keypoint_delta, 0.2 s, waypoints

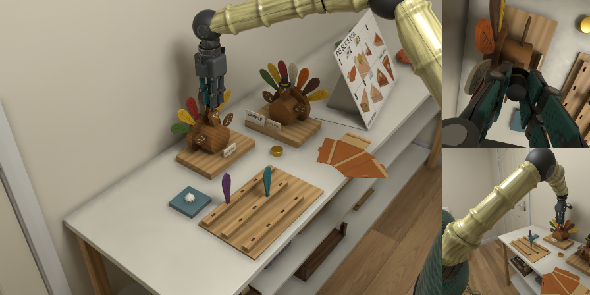R -58 753 1252, 0 100 0, 75 0 -67, 22. Base. Camera 966, -3 60 80, 100 4 0

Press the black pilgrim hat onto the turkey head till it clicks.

R500500500517499485484500514 B500500500
